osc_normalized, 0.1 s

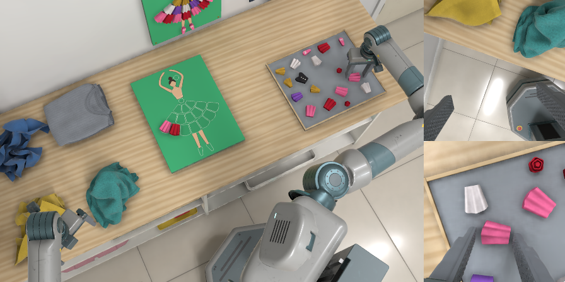R 195 -795 834, 0 0 -100, 78 63 0, 57. L 561 322 1104, 0 0 -100, 0 -100 0, 128. Base. Camera 118 228 2479, 21 -27 -94, -81 -59 -1

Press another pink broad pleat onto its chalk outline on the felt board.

[0.000, -0.001, -0.007, 0.000, 0.000, 0.000, 0.12, 0.000, 0.000, 0.000, 0.000, 0.000, 0.000, -1.00, 0.000, 0.000, 0.000]
